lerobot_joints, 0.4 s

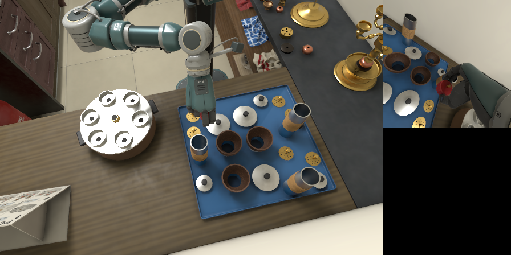R joints 91 66 -83 120 -120 85 -109, 523 -237 204, 0 0 -100, 96 -28 0, 35, tips 15 21 124, 24 71 125, 6 70 125, -10 42 56, -22 42 51. Torso joints 654. Base. Camera 825 -373 811, -41 12 -90, 37 93 -5
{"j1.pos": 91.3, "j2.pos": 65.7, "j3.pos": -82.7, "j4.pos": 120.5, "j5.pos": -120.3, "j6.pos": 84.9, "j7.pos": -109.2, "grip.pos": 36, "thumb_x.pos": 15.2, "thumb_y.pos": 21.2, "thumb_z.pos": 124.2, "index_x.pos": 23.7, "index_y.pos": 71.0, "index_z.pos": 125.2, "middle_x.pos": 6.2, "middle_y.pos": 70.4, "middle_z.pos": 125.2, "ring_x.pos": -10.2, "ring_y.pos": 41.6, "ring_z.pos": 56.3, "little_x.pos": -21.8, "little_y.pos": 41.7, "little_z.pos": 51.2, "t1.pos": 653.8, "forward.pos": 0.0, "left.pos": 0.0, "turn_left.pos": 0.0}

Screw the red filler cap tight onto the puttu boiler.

{"j1.pos": 90.6, "j2.pos": 84.1, "j3.pos": -79.7, "j4.pos": 121.3, "j5.pos": -114.8, "j6.pos": 78.3, "j7.pos": -124.6, "grip.pos": 20, "thumb_x.pos": 17.0, "thumb_y.pos": 40.8, "thumb_z.pos": 119.3, "index_x.pos": 22.8, "index_y.pos": 61.1, "index_z.pos": 122.6, "middle_x.pos": 6.1, "middle_y.pos": 61.3, "middle_z.pos": 122.1, "ring_x.pos": -10.6, "ring_y.pos": 41.8, "ring_z.pos": 56.1, "little_x.pos": -21.4, "little_y.pos": 41.5, "little_z.pos": 51.4, "t1.pos": 653.8, "forward.pos": -0.1, "left.pos": -0.1, "turn_left.pos": 0.0}
